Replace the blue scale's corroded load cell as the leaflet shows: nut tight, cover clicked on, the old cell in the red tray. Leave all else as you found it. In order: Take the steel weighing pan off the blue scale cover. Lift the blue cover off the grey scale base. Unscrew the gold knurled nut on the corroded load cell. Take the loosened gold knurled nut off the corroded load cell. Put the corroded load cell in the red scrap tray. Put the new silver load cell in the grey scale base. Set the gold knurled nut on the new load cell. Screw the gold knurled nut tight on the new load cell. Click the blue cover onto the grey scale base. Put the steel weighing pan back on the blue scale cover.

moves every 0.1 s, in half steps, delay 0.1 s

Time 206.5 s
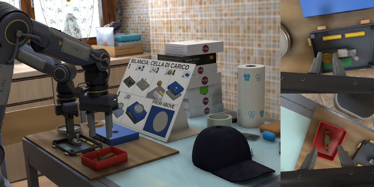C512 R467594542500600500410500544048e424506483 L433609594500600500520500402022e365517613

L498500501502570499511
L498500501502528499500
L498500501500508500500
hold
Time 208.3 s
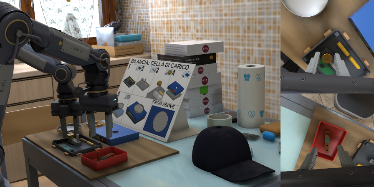C512 R467594542500600500410500544048e424506483 L433609594500600501600500504033e365512602

L497500499499388498500
L500500500499388498500
L497498499500386500500
L499498498500386500500
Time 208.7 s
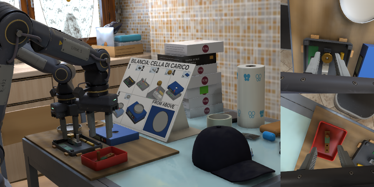C512 R467594542500600500410500544048e424506483 L433609594500600500566499575033e366510597

L499500498500388500500
L497500499500388500500e508492464
L498498501500388500500
L497498499499386498500
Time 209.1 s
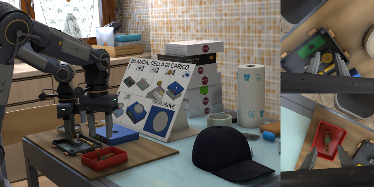C512 R467594542500600500410500544048e424505483 L433609594500600501491499600033e367508590

L498498501499388498500
L497498499500390500500
L499498498500386500500
L499500498500386500500
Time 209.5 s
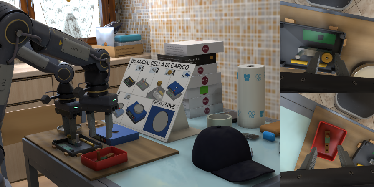C512 R467594542500600500410500544048e424505483 L433609594500600500421500561033e368507583

L498500501499388498500
L498500501499390498500
L497498499500388500500e513504452
L499498498500388500500
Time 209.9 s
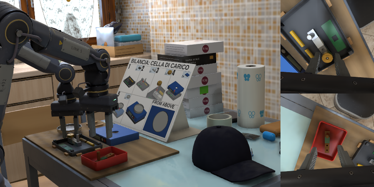C512 R467594542500600500410500544048e424506483 L433609594500600500401500486033e370507575

L499498498500386500500
L498500501500388500500
L498500501500388500500
L497500499500388500500
